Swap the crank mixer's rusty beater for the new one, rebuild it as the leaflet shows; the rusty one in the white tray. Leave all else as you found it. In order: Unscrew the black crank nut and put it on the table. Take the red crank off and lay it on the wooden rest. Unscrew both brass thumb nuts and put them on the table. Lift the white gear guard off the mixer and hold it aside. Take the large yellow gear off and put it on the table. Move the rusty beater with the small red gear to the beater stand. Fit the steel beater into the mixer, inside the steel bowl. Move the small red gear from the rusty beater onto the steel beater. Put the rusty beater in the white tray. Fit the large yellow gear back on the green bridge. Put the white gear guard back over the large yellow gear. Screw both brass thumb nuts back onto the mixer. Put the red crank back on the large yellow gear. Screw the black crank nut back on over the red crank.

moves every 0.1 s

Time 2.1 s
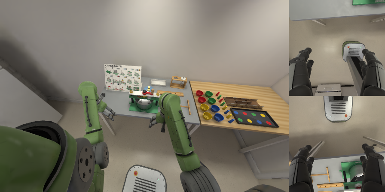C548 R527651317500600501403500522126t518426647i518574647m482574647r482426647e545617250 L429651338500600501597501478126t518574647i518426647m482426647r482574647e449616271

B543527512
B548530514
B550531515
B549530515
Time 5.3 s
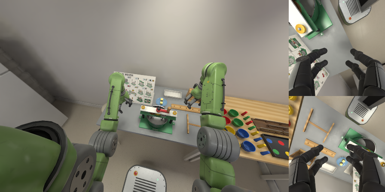C549 R583631344499600500406499466057t518459647i518532647m482532647r482468647e562593274 L465649352500600500424500434056t518541647i518469647m482469647r482531647e457614280

R552491476500488499500t500512500i500496500m500496500r500504500e520498493 L522498505500548499500t500488500i500506500m500506500r500494500
R548496474500489500500t500504499i500492498m500492498r500508498e518499491 L522497505501548500500t500488500
R538505476500491500500t500517496i500473491m500473491r500527491e514505491 L523498504500548500500t500495499i500509498m500509498r500491498
R526512482500494499500t500504500i500501500m500501500r500499500 L523498503500548500500t500483495i500528490m500528490r500472490
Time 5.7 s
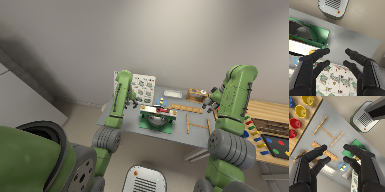C549 R603629334499600500413499451034t518470646i518520645m482520645r482480645e570593270 L475648355500600500400500502037t518528647i518475647m482475647r482525647e460613284

R513513490500496499500 L522498503500548499500t500496499i500504499m500504499r500496499
R504509496i500514504m500514504r500486504 L522497503500547499500t500500501i500493502m500493502r500507502
L522498502500548500500
R498500499 L523498502501548500500
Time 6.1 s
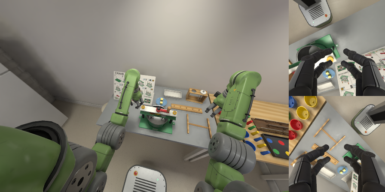C549 R607634332499600500415500448039t518472647i518527647m482527647r482473647e571597268 L485647356499600499427500568030t518524646i518478646m482478646r482522646e464612288

L523498501500548499500
L524498499500548499500e510495506
L524498498500548500500e510492504
L524497498501548500500
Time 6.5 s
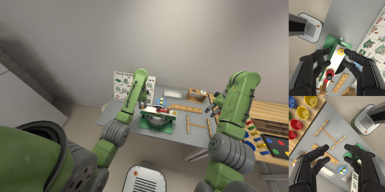C549 R607634332500600500414500448039t518472647i518527647m482527647r482473647e571597268 L496648356499600499491501600034t518525647i518476646m482476646r482524646e468611290

L525498497501548499500
R499500499 L526498497500548499500
L526498496500548500500
L527499494500548500500
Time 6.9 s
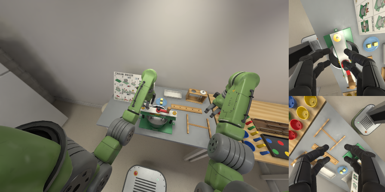C549 R607635332500600500414500448039t518472647i518527647m482527647r482473647e571598268 L508647356499600500561501580034t518525647i518476646m482476646r482524646e474612292

L528499493500548499500
L529499492500547499500
L530500490500545499500
L528501490500541499500
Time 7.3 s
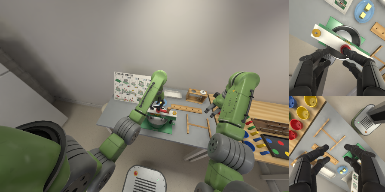C549 R607635332500600500414500448039t518472647i518527647m482527647r482473647e571598268 L521647352499600500598501520034t518525647i518476646m482476646r482524646e480612293

L520502493501529499500
R499499499 L510503496501516500500
L502502498500507500500
hold
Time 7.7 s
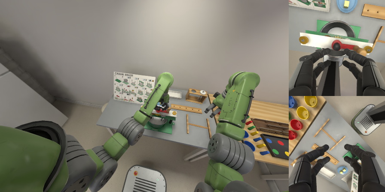C549 R607635332499600500414500448039t518472647i518527647m482527647r482473647e570598268 L527649351499600500599501490034t518525647i518476646m482476646r482524646e483614293

L498499499
hold
hold
hold
L498499498
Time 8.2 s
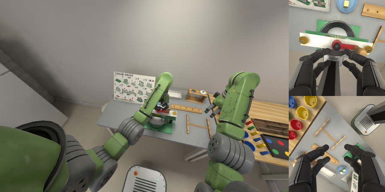C549 R607635332499600500414500448039t518472647i518527647m482527647r482473647e571598268 L527649351499600500600501490034t518525647i518476646m482476646r482524646e484614293

R498498498
hold
L498499499
R498499499
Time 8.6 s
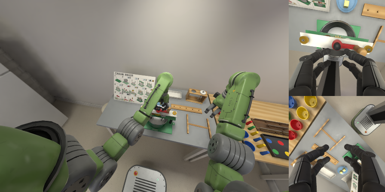C549 R607635331500600500414500448039t518472647i518527647m482527647r482473647e570597268 L527648350499600500600501490034t518525647i518476646m482476646r482524646e483614293

hold
hold
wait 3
L499507498
L499515498500500499500
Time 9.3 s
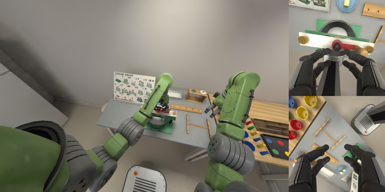C549 R607635331499600500414500448039t518472647i518527647m482527647r482473647e570597268 L527651350499600500600501490034t518525647i518476646m482476646r482524646e483615293

L499519499
L499520500
L499515499
L498509499
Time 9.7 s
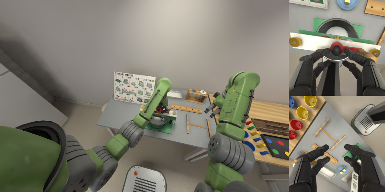C549 R607635331499600500414500448039t518472647i518527647m482527647r482473647e570597268 L527658350500600500600500490034t518525647i518476646m482476646r482524646e483621292

L498504499
hold
hold
Lt500497500i500503500m500502500r500497500
L499499499500499500500t500491500i500508500m500508500r500492500
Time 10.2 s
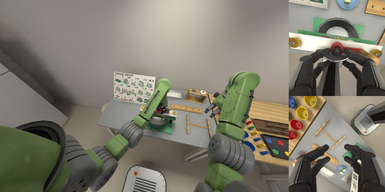C549 R607635331499600500414500448039t518472647i518527647m482527647r482473647e570597268 L527659350500600500600500490031t518524647i518477646m482476646r482523647e483622292

Lt500493500i500506500m500506500r500494500
L500499499500499500500t500489497i500516495m500516495r500484495
L499499499500499500500t500476488i500535481m500534482r500466482
L499499499500499500500t500464477i500550463m500547465r500453465
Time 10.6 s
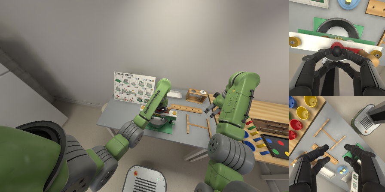C549 R607635331500600500414500448039t518472647i518527647m482527647r482473647e570597268 L527659350500600500600500492019t519517646i518482646m482495641r482505641e483622292

L499499499500498499500t500462475i500551460m500538469r500462469
L499498499500497499500t500462474i500552459m500538469r500462469
L500498499500491500500t499462475m500537470r500463470
L502498499500483500500
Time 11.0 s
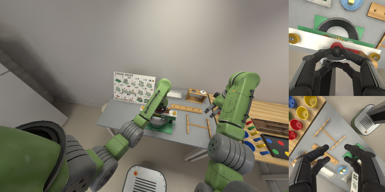C549 R607635331499600500414500448039t518472647i518527647m482527647r482473647e570597267 L528659350500600499600500503017t518516645i518483645m482495640r482504641e483622292

L502498499501479500500
L502498499501478500500
L502498499500478500500
L502498500500478500500t503463476
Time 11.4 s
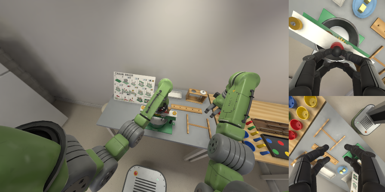C549 R607635331500600500414500448039t518472647i518527647m482527647r482473647e570597267 L529659350500600500594500535016t516516645i518483645m482495640r482504641e484620292

L502498500501478499500
L502498500501480499500
L500498500500487500500
hold
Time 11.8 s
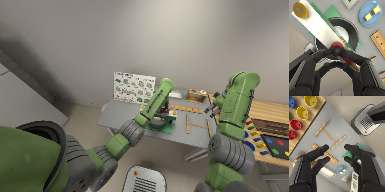C549 R607635331499600500414500448039t518472647i518527647m482527647r482473647e570597268 L530659351500600500583500556017t519516645i518483645m482495640r482504641e484618292

hold
hold
L501498502501476500500t499467481i499547468m500532477r500468477
L503498505500452500500t499472486i499541476m500526484r500474484
